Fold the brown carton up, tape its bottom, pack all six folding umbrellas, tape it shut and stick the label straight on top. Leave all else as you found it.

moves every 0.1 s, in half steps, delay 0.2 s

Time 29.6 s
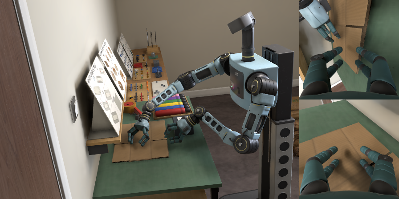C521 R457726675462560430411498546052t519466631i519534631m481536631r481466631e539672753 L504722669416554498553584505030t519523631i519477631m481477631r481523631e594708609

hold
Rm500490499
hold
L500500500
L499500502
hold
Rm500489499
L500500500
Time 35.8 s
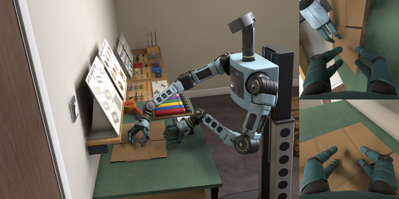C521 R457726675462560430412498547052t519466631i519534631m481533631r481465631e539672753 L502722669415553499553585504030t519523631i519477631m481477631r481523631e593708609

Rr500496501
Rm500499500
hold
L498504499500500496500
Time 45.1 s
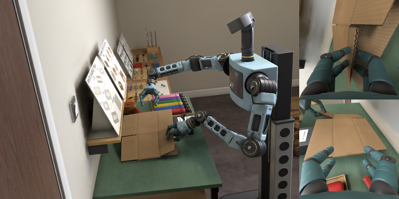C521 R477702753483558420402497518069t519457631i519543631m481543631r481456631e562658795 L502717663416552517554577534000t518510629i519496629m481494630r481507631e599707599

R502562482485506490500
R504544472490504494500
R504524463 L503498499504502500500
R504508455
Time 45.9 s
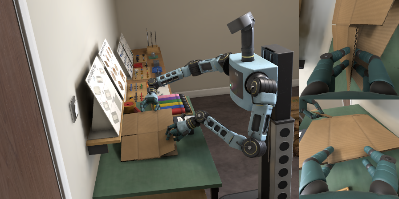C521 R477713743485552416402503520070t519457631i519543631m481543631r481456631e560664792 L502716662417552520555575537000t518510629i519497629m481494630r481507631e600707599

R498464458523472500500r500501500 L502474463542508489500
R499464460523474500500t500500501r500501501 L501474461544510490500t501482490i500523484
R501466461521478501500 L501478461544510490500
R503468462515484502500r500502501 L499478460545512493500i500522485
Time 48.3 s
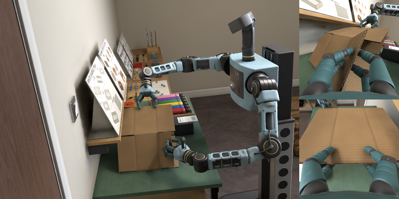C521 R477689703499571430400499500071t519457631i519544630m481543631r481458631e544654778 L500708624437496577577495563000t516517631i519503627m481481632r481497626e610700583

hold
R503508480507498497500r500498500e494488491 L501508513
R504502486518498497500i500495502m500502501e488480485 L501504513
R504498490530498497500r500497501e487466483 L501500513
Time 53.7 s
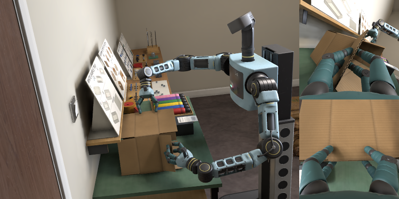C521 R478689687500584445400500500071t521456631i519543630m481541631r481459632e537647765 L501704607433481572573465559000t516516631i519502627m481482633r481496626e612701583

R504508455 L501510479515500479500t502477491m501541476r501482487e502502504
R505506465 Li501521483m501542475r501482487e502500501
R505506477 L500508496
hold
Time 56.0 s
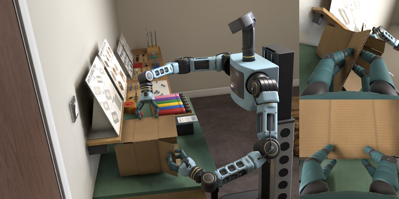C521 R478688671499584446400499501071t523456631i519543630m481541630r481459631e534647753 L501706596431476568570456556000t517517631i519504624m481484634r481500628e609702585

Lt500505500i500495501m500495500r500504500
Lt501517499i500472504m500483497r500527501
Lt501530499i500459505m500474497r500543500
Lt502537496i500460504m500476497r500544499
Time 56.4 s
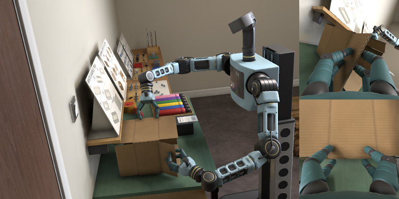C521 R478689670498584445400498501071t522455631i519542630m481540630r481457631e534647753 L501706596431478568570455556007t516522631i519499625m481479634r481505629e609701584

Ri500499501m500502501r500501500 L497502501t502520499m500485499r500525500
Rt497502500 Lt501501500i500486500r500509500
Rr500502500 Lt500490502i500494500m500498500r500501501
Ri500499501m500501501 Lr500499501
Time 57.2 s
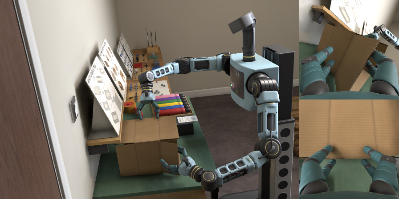C521 R478689670498584445400497500071t521454631i519541630m481539630r481457631e534647753 L502706596430478569569455556076t518547631i519455631m481454631r481546631e609701584

L533510450494502501500e509498496
L515504453483504508500
L494494456471506513500
L476486459461508518500
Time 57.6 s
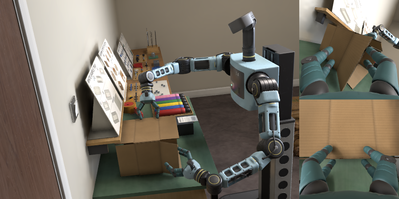C521 R479689670498584445400497500071t521454631i519541630m481539630r481457631e534647753 L507708588431480569570456557076t518547631i519455631m481454631r481546631e611701583

L466482460458508518500
Rt497502500m500502501 L463482461457508520500
L462480462458506518500
L459482472461506518500
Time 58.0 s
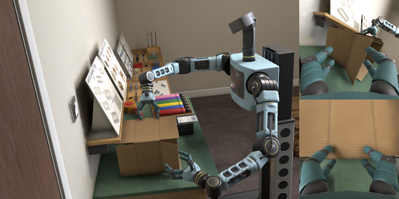C521 R478689670498584445400497500071t521454631i519541630m481539630r481457631e534647753 L504706582435488575576476561076t518547631i519455631m481454631r481546631e602695579

L454484487464506515500
L445490513475504510500
L442494539
L458498556
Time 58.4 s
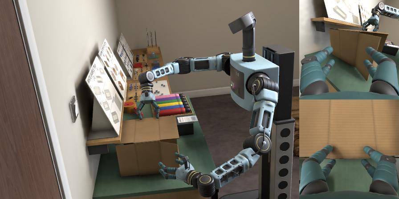C521 R478689670498584445400497500071t521454631i519541630m481539630r481457631e534647753 L498704578439498579579497561076t518547631i519455631m481454631r481546631e591689577

L482500562
L505500560
L520502559
L521500558e552526504
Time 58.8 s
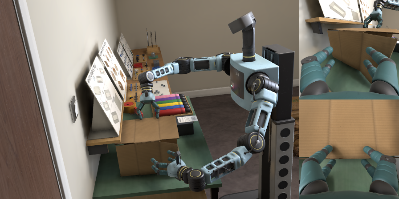C521 R478689670498584445400497500071t521454631i519541630m481539630r481457631e534647753 L492703587440501580580501560076t518547631i519455631m481454631r481546631e592692579

L517500560
L506500563
Rr500501500 L497502564
L485502561t501503500
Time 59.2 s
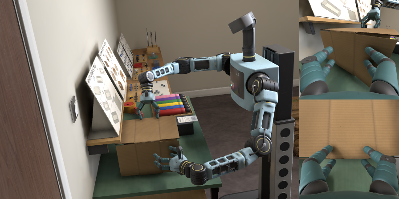C521 R478689670498584445400497499071t521454631i519541630m481539630r481457631e534647753 L495703596439501579579501561073t518544631i519455631m481454631r481546631e599696580

L477502556
Ri500500501 L465500549t500504500
L456500541t500504500
Rm500503501 L450502530t500503500
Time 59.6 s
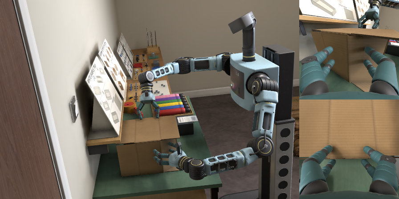C521 R478689670498584445400497499071t521454631i519541630m481539630r481457631e534647753 L494703604440500580580501560074t519545631i519455631m481454631r481546631e599698583

L450502523500496500500
L458502518498488499500
L468502518498476499500t500499500
L478502520498466499500t500499500i500503501m500501500r500497501
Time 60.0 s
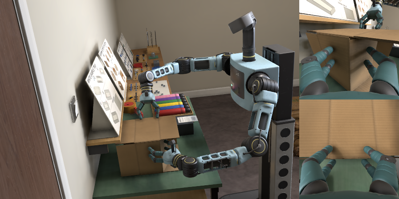C521 R478689670498584445400497500071t521454631i519542631m481540630r481457631e534647753 L487703609440500580580501560078t519549631i519454631m481454631r481547631e593697586

Rr500499500 L483502520500462500500t500495500i500510500m500507500r500491500
Ri500500501 L488502516502472501500t500494500i500513500m500510500r500488500
L491502511502484501500i500512500m500510500r500490500
Lt500498501i500509501m500507501r500495501
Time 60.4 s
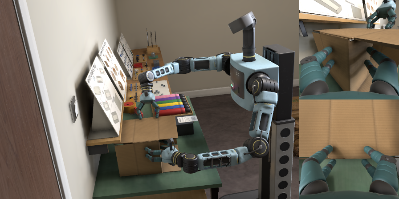C521 R478689670497584445400498501071t521455631i519542631m481540630r481458631e534647754 L484703611427501568568501573076t519546631i519454630m481455631r481545631e599701588

Lt500501501i500506501m500504501r500498501
Lt500502500i500504500m500502500r500499500
Li500503501m500501500r500501500
Rt499500501m500503501 L495502504501510498500t500502500m500501500r500501500
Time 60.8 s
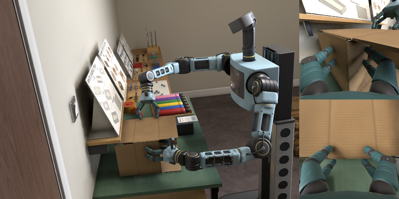C521 R478689670497584445400498501071t521455631i519542631m481540630r481458631e534647754 L483703611424500565565501576073t519544632i519455631m481456631r481543631e600702588

Ri500502501m500504501r500498500 L499502494501524498500i500503500m500501500r500501500
Rt499499500i500503500m500505500r500497499 L500502488498538499500t500502500i500503500m500501500
Ri500504501m500506501r500496500 L501502484498546499500
Ri500505501m500507501 L502502482498548499500t500496500i500508501m500506501r500492501
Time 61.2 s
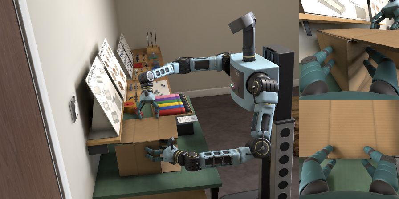C521 R478689670497584445400498501071t521455632i519542631m481540631r481458631e534647754 L484703611428500570570500572078t519547631i519453631m481454631r481546631e596700587

Rt498499500m500508501r500495500 L500502481500548500500t500493500i500511501m500509501r500489501
R499508506t497498500i500506501m500509501r500494500 L500500486500542500500
R499486521i500507500m500510500 Lt500498500i500509500m500506500r500494500
R490470539499508509500i500508500m500512500r500493499 Lt500498500i500508500m500506500r500494500
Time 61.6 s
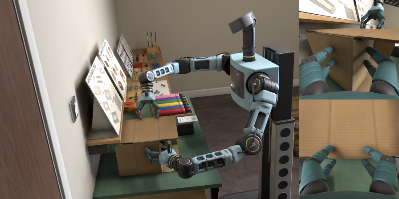C521 R478689670497584445400497501071t521455631i519542631m481540631r481457631e534647754 L485703608448500586586501552072t519544631i519455631m481456631r481543631e582692586

R477462556493530538500t496499499i500508500r500493499 Li500504500m500503500r500496500
R475470567481550561500t498499500i500501500m500503500r500499500e548486631 Lt500503500i500492500m500494500r500506500
R481490568465558568500t500501500i500498500m500497500r500502500
R496514559447550559500i500497500m500495500 L506496501
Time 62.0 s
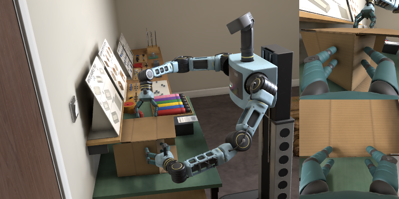C521 R474685676484582446401487510080t517453631i519549631m481551631r481451631e537645766 L484704607456500590590500544063t519542631i519463631m481461632r481539631e579689586

R508538543435538544500
R524558529427522530500t501500500
R542574517420506518500i500499500
R553580510418490510500
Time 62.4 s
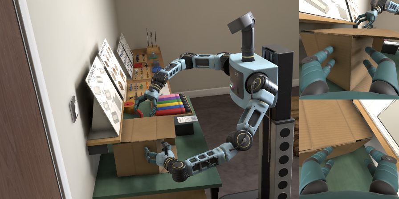C521 R472687686444554437417465544076t518454631i519547631m481547631r481453631e549653784 L485703607456500590590501544075t519545631i519455631m481455632r481546631e579689586

R556580504421476502500
R553568495428462495500e510548487
R551550482440450486500
R543532477457450485500 L502500501
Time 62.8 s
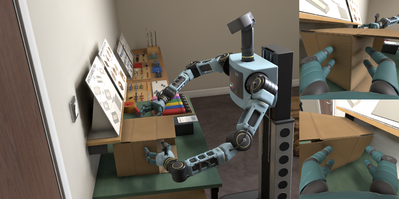C521 R479698686446518418416483552076t519454631i519546631m481546631r481454631e557669787 L485703607456500590590501544075t519545631i519454631m481454632r481546631e579689586

R528518485
R513508494492482495500
hold
hold
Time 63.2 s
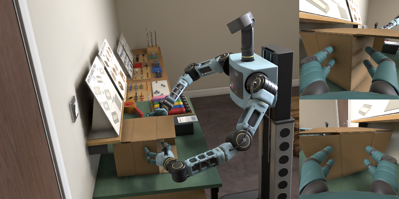C521 R486703683469500405405500531076t519454631i519546631m481546631r481454631e553668783 L485703607456500590590501544075t519545631i519454631m481454632r481546631e579689586

R502500501
R501500498
R500500486503502499500 L494500499500502500500
R496498469504502500500 L488498500
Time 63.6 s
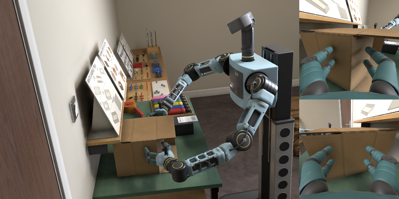C521 R486703683470500405405500530076t519454631i519546631m481546631r481454631e552668783 L485703607456500590590501544075t519545631i519454631m481454632r481546631e579689586

R494498456507502500500 L488498504
R495498452508502498500 L493498507
R497498456 L501498510
R498498461 L503498514500502500500m500503500
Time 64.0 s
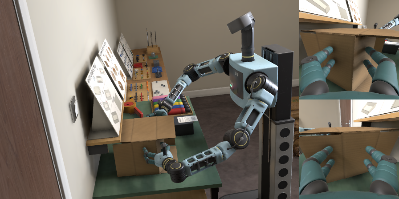C521 R485703678469503405405500531076t519454631i519546631m481546631r481454631e550668780 L483703607457500590590501543075t519545631i519454631m481453631r481546631e576687587

R498498466503504499500 L504498517m500506500
R497498470 L503498518500502500500i500506501m500509501
R497498475503512499500t500503501 L502500520500496500500t499501500i500508501m500512501
R499498478502522501500 L503498521500488500500i500510501m500514501
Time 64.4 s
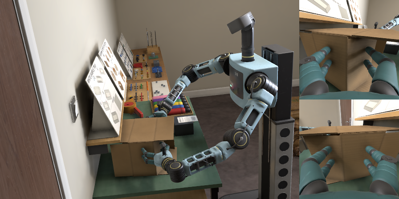C521 R485703672469505405405500531078t519452631i519546631m481546631r481454631e548669777 L483703608456500590590500544082t519546631i519448630m481446630r481546631e576687587

R501498479500530500500t499503501 L503500521500482500500i500511501m500515501r500499499e546534494
R500498477500534500500 L505498522500480500500i500513501m500517501
R500498477500536500500i500495501 L503498521500478500500i500513501m500517501
R499498476500540500500 L503498521502478501500i500514502m500518501
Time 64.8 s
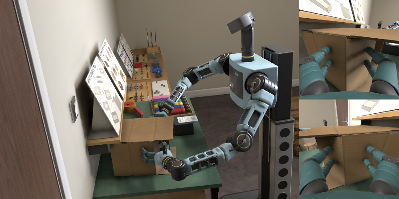C521 R484703669457505410410500543081t518454631i519551630m481547631r481454631e553677777 L482703609448501585585501552082t518547631i519449630m481448630r481546631e583692586

R499498476500544500500i500490501m500497500 L501500522502476501500m500518501
R494500482501546498500i500493502m500496501r500502501 L500498523502476501500i500514501m500518501
R492504490501538498500t501505500i500487502m500489501r500508500 L501498522500482500500t501499500i500514501m500518501r500500501
Rt501507500i500485502m500486501r500510500 Li500514501m500518501
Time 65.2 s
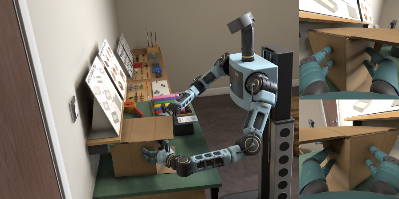C521 R484703666441505419419499559086t518454631i519556630m481552630r481454631e568699767 L482703610437501578578501563080t518547631i519451631m481451630r481546630e592697586

R496504500i500484502m500485501r500508500
Rt500504500r500505500
Ri500486502m500488501r500503500 Lr500498501
Rt500501500i500489501m500490501r500501500 Lt500498500i500509500
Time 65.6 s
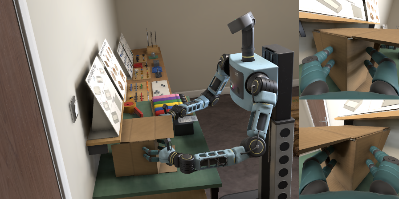C521 R483703666431506428428500569081t519458631i519555630m481551630r481459631e576706759 L481703611432501573573501568075t519547631i519456632m481455631r481547631e594699587

R515498495500498500500t500499500i500492501m500493501r500499500 L520498510502500501500r500497501
R538494496500494500500i500493501m500494501r500498500 L549494512502496501500i500508500r500497500
R560490498500490500500t500499500r500498500 L579490514502494501500t500498500m500513500r500497500
R575488500500488500500t500499500i500494501m500495501r500497500 L598486514500492500500i500507500r500497500
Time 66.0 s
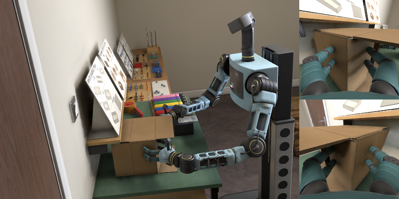C521 R483703666431506428428500570082t519457631i519555630m481551630r481458631e577707760 L482703612431501572572501569074t519547631i519456632m481455631r481547631e597700586

R581488499500488500500 L602486514500492500500t500498500m500512500r500496500
R579488498500486500500t500499500m500495501 L602486514502492501500i500506500
R568482497499488497500i500494501 L586482514502494497500m500511500
R546472498500490493500 L558472513503498492500i500505500r500496500e561480477
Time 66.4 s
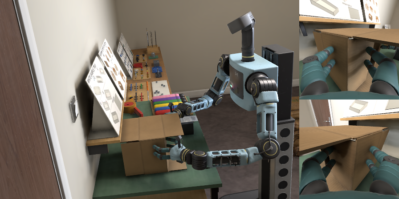C521 R495702667434506425425500566084t519456631i519556630m481552630r481456631e584707765 L497702612427501568568501573074t519546631i519456631m481456631r481547631e616702584

R522456499501494484500t500501501i500492502m500494501r500501500 L529454514502500485500t499498500e527460453
R504438500501496475500i500491502m501492501r500503500 L509436513504502474500i500504500m500510500r500496500
R494424501502496466500t500502500i501490502e443482500 L500422514505502465500
R493416503502496459500t500504500i501486502m501488501r500507500 L498414515505502458500i500504500
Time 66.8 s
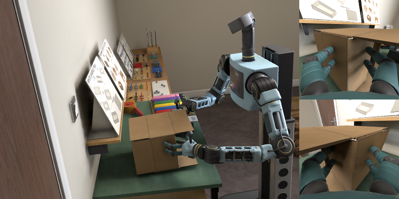C521 R502696667438511422422505563085t519455631i519556630m481552630r481456631e584706767 L506696613425506565565495576074t518546631i519456631m481455631r481546631e624696578

R492416505504496453500t500505500i501485502m501486501r500507500 L497414520505500454500i500504500m500510500
R491420506506494449500i501485502m501487501 L496418521507500450500i500504500
R491426506505494447500t500503500i501488501m501489501r500503500 L496426521507498448500t501499501i500504500
R490432508506494445500t500501500i501490501m501491501r500501500 L497434520508498446500
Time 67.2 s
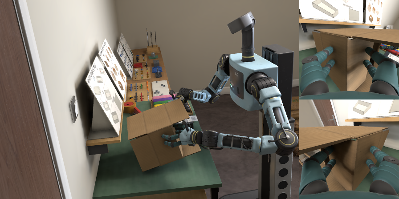C521 R500685668443525422425521562083t519456631i519556630m481552630r481458631e572702766 L505684614427521565562479576074t518545631i519455631m481454631r481545631e619677562

R490440508506494445500i501491501m501492501r500499500 L499442521506498445500
R490448508507492443500t500499500i501492501m501493501 L499450521507496443500t500501500r500499500
R489456510506492442500i501493501m501494501r500498500 L499458521507496443500
R489466510506492442500 L496466521507496443500
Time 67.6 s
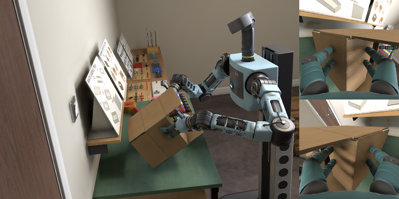C521 R498675670455544422433541562083t519456631i519556630m481552630r481458631e559695762 L504675616435540565551459576075t519545632i519454631m481453631r481545631e611665558

R489474510507494443500m500495501r500498500 L495476523509498444500m500512500
R489484510507494443500 L495486523510498443500r500499501
R489494510507494443500m501494501r500500501 L495496523510496443500
R487506509507494443500i501491502m501492501r500502500 L494504520510496443500
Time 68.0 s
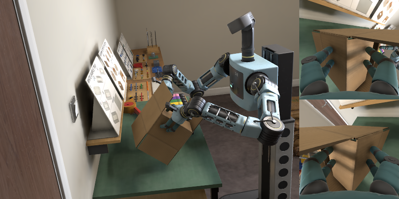C521 R496670672474559423447558562085t519455631i519556630m481553630r481456631e549687757 L504670618449556566533442575076t519546631i519454631m481454631r481545631e598666560

R487516506509496444500t500501500i501490502m501491501r500503500 L493514519509496444500m500512501
R487526506509496444500t500502500i501489502m501490501r500504500 L491524518511498445500i500504500r500499500
R488534504508496446500i501489502m501490501 L491534518511498445500
R487540501508496449500i501489502m501490501r500503500 L492540516510498447500
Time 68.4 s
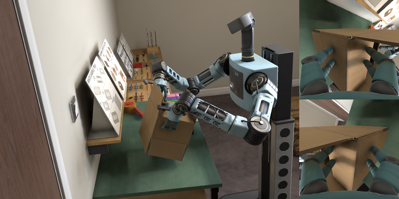C521 R494672674496567426467569564085t519455631i519556630m481553630r481457631e543681752 L503671620467566568511431572075t519546631i519455631m481454631r481546631e587666565

R491534499507498459500i501490502m501491501r500501500 L494536513508498458500i500503501
R498522499504498474500t500501500i501491501m501492501 L499522513t500500499
Ri501491501m501493501 L503510511
Ri501492501m501493501r500500501 Lm500513500
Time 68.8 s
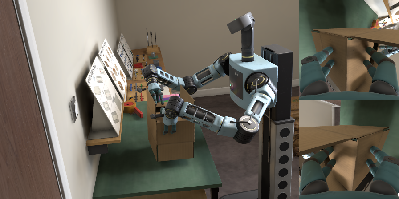C521 R492678675516569429485572567085t519456631i519556630m481553630r481457631e541677747 L501678621486569571490428568076t519546631i519454631m481453631r481546631e580666569

Rt500500501i501492502r500499500
R504500498i501492502m500494501 Lt500500501i500504500
Ri501492502m500493501
Rt500503500i501486502m501488501r500505500
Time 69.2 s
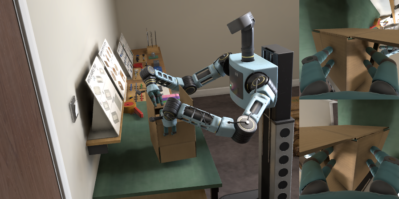C521 R492678675519569430487572568085t519455631i519557630m481553630r481457631e541677747 L502678622487569571488428568076t519546630i519454631m481453631r481546631e580666570

Rt500505500i501483502m501485501r500508500 Lm500513500r500499500 B500501500
Ri501483502m501485501 B501508502
Ri501485502m501486501r500505500 B503520505
Ri501485502m501487501 B504534509
